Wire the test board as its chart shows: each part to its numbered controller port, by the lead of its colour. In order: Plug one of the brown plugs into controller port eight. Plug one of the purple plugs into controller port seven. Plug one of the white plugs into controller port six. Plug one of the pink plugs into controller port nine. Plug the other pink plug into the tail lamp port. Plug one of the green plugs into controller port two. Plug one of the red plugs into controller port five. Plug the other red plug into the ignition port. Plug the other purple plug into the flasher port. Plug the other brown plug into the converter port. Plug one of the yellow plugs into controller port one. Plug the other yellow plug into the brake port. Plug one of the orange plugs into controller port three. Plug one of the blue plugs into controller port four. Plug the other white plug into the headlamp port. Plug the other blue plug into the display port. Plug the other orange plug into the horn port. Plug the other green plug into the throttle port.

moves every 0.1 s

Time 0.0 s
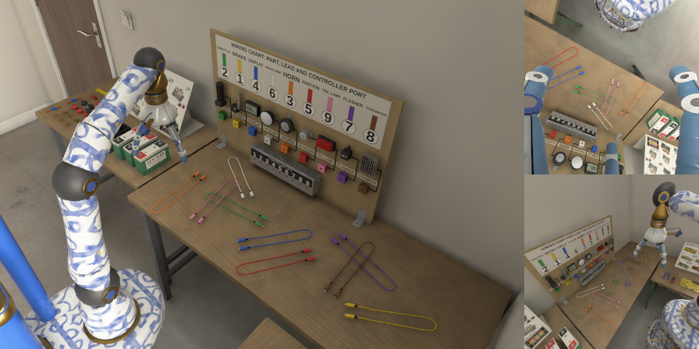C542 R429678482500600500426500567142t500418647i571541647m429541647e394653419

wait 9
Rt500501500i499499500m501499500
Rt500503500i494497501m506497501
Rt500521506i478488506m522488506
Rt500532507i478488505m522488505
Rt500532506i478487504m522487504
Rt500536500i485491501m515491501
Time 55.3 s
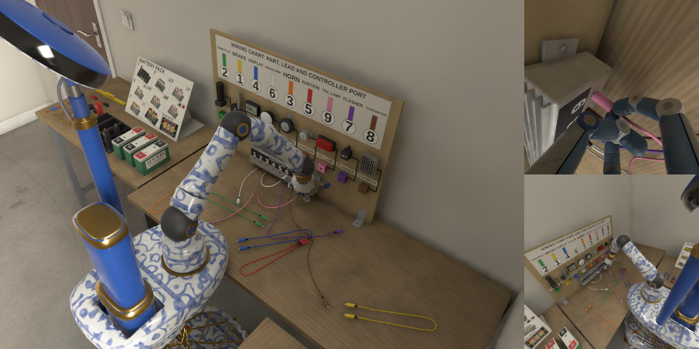C542 R539793556507589544432537437017t500528602i509506634m491506634e477682512

R507500508
Rt500500499
hold
hold
R500498500t500476525i499496498m500497498
R496495494500499500500t500459531i504499497m495499497
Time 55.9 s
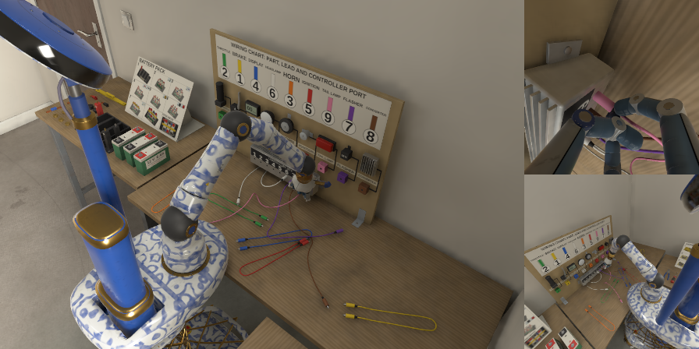C542 R540792556507589544432537437011t500518614i509506634m491506634e477682512

R489490485500494500500t500458526i509502497m490502497
R484482479501487498500t500467513i510505497m491504498
R474478477500475498500t500479506i505504500m496504500
R465475480500463497500t500493501i501502501
R458483484500457496500t500499500
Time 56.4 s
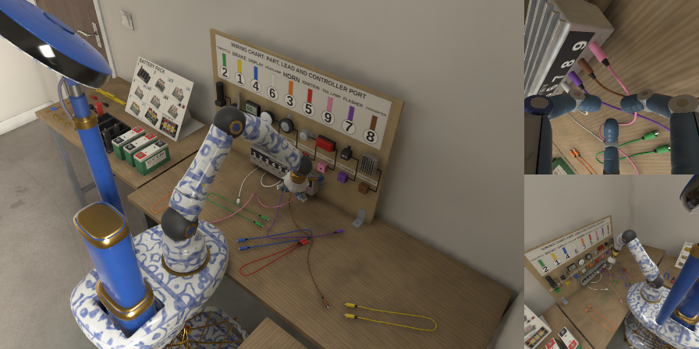C542 R526782547493589545465540415025t500478633i518510632m483510632e473672502

R454494487501456496500t500503500
R453501490502456497500t500502500
R454503490503456498500
R456504490503457499500
R457503489504456499500
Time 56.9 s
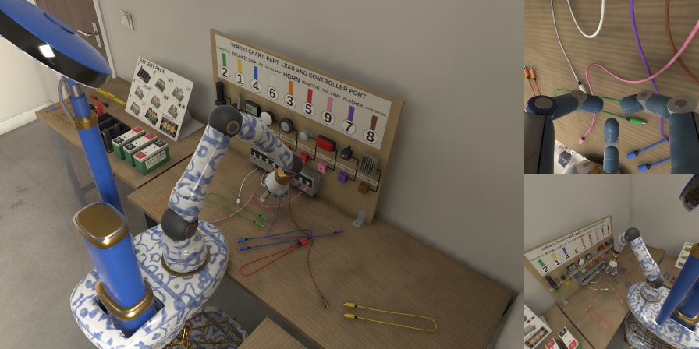C542 R502783541467588534537545418023t500481633i517510632m483510632e470669498

R457504489504456500500
R458504489504456500500
R458505488504456501500
R458505488505456502500e493502509
R457507488504456503500
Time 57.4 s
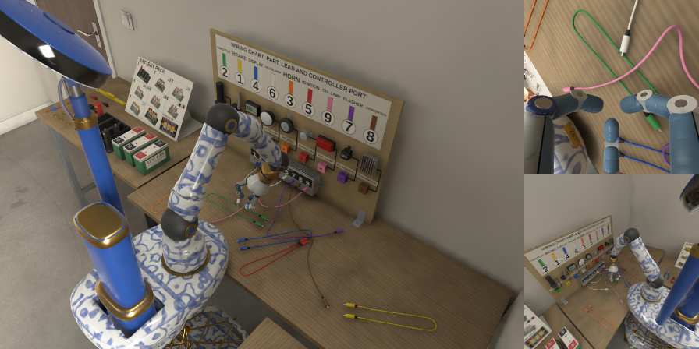C542 R482785536452587511580549465023t500481633i517510632m483510632e468668500

R455508487504456503500
R453510486503456504500
R452513486503457504500
R457516489502464503500
R465518490501473503500
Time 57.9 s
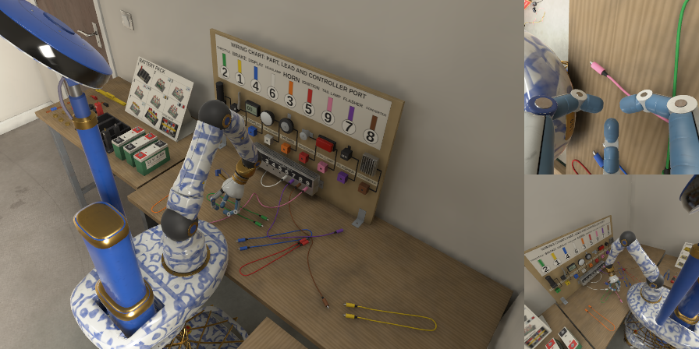C542 R456792528452584476577554535023t500481633i517510632m483510632e462670507

R478517493500485502500
R488514497500494501500
R496508499
hold
hold
hold
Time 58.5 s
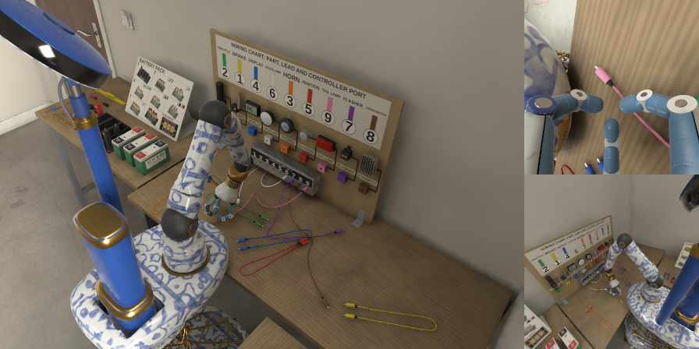C542 R451797527453584472572555542023t500481633i517510632m483510632e462673511

Rt500511506
Rt500516500
Rt500522490
Rt500524484
Rt500522482
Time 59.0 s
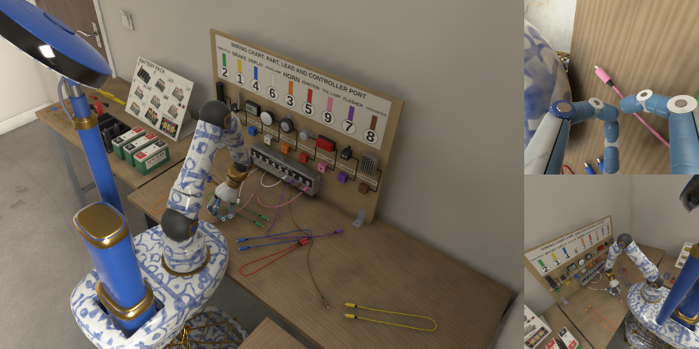C542 R451797527453584472572555542013t500504627i517510632m483510632e462673511

Rt500519481
Rt500517480
hold
hold
R491504497500504500500
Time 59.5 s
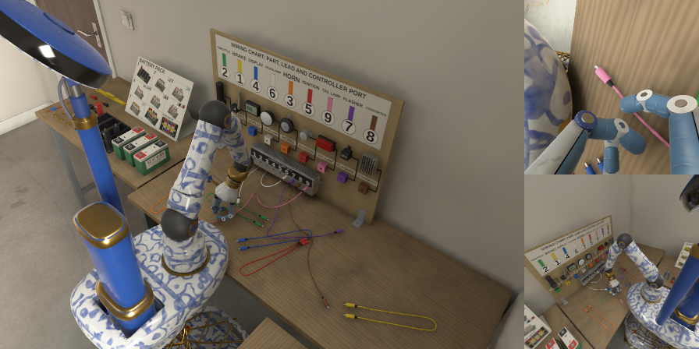C542 R451797527453584472572555542028t500528602i517510632m483510632e462673511

R481509493501507500500
R476510491501508500500
R479510492501508500500
R487511495500506500500t500500501
R495512498
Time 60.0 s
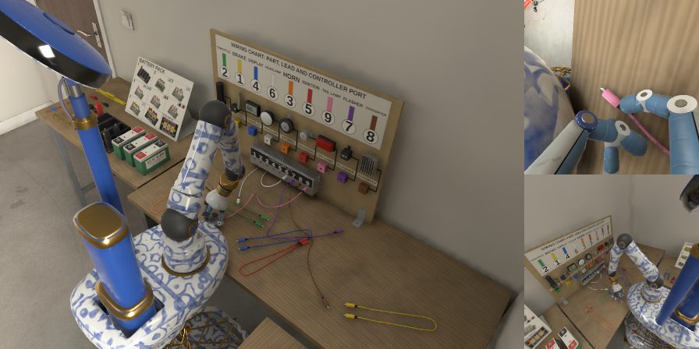C542 R441802524450584478577554533029t500528602i517510632m483510632e462673512

R499509500
R500506501t500500499
R500503500t500500498
hold
hold
R500501500t500500501
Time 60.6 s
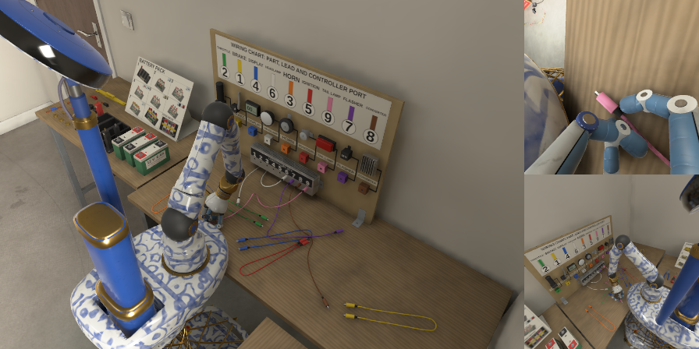C542 R441806524450584479577555533029t500528601i517510632m483510632e463675514

R499502500
hold
Rt500500501
hold
hold
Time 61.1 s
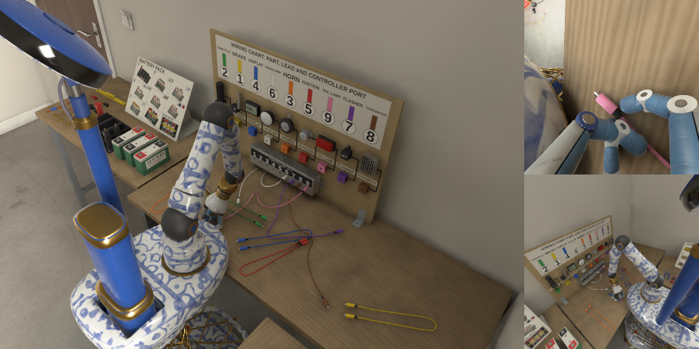C542 R441806524450584479577555533029t500528603i517510632m483510632e463676514

Rt500500499i491495502m509495502
Rt500500498i490494500m510495500
Ri489494498m510494498
Ri488493494m512493495
Rt500500501i487493493m512493494
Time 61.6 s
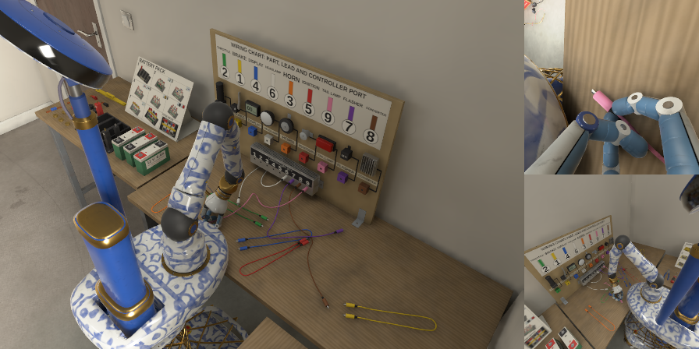C542 R441806524450584479577555533017t500528601i509504633m490505633e463676514

Ri487495492
Rt500500502m512498493
Ri487499492
hold
hold
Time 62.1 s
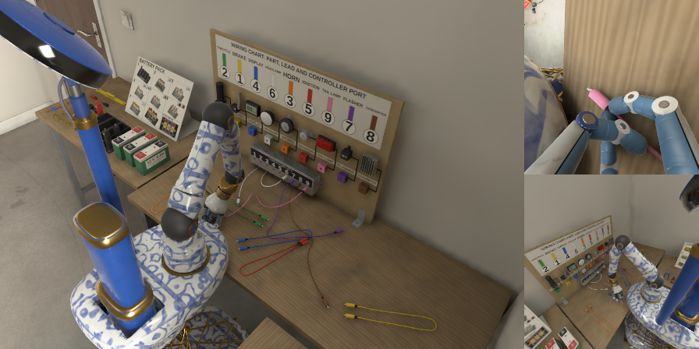C542 R441806524450584479577555533015t500528603i508500634m491500634e463676514

R500488500500502500500
R501474500500505500500
R505459500501510500500
R509449501500516500500
R515445501500522500500
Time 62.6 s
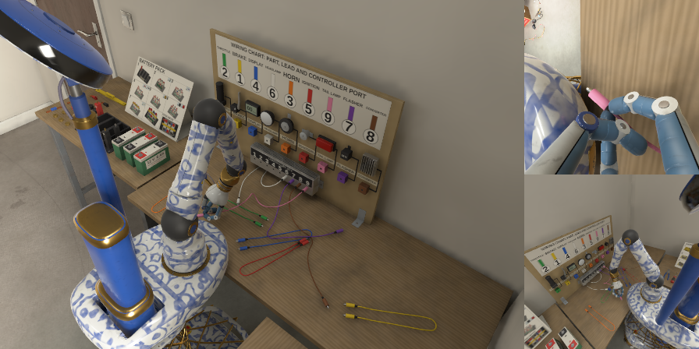C542 R443790524448584486581554522015t500528603i508501634m491500634e457665501

R520446501500527500500
R526449502500532500500
R530454503499536500500
R533459502499538500500
R535464502499538499500
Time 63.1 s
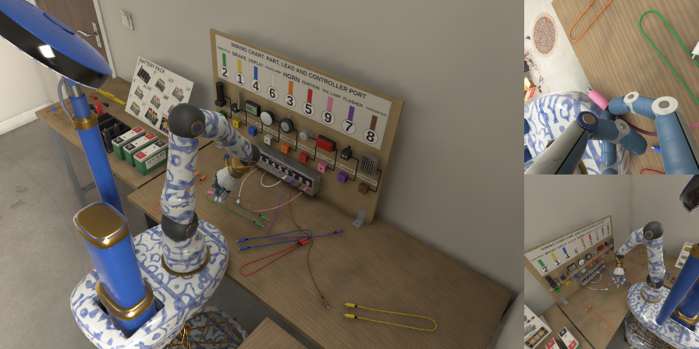C542 R457765526450585517581552473014t500528603i508501634m491500634e446654476

R537469503499538499500
R538473504500537499500
R541478505500537499500
R543481505499538499500
R545486506499538500500
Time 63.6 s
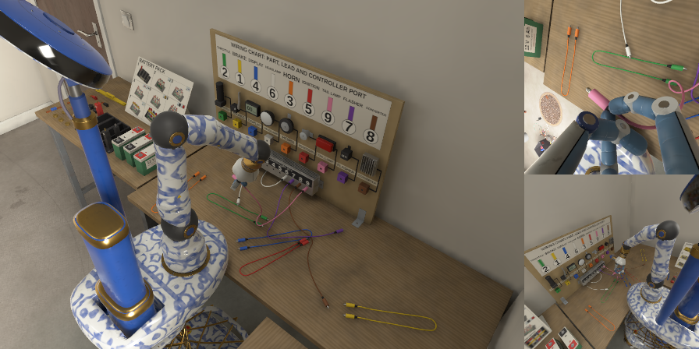C542 R476753528470586541551551430014t500528603i508501634m491500634e438652464

R548490508499537499500
R552497509499538499500
R555502510499538499500
R556508512499536499500
R556512514498535499500
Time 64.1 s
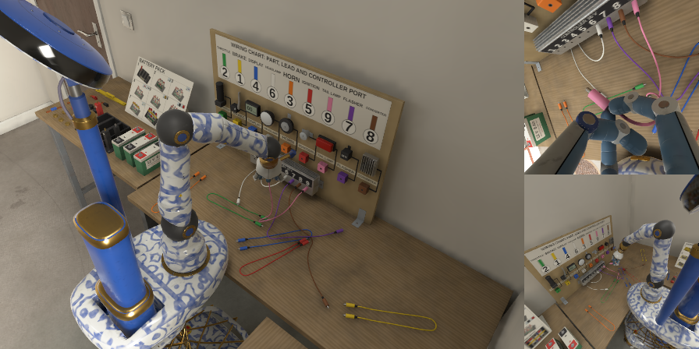C542 R507751532505587548490549413014t500528603i508501634m491500634e443653469

R556515515498533499500
R554517518499530499500
R552519521500526499500
R549519524499522498500
R541517525499515498500
